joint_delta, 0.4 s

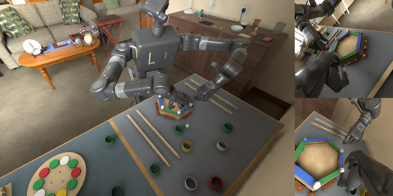R joints 96 34 -67 97 99 -75 -24, 519 -43 73, -1 0 -100, 8 100 0, 16, tips 17 25 107, 17 69 108, 6 43 74, -9 40 64, -21 38 58. L joints 109 50 -89 104 117 -64 -43, 492 124 49, 1 1 -100, 4 100 1, 5, tips 18 -32 106, 18 -60 108, 7 -45 62, -10 -42 56, -22 -42 51. Torso joints 118. Base. Camera 940 -333 637, -68 20 -70, 31 95 -3

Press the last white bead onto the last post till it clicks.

R500424464356413562554501t500500500i500500500m500500500r500501502l500501502 L576526462699347601888495t500495498i501507497m500500500r500500500l501501501 B500500500
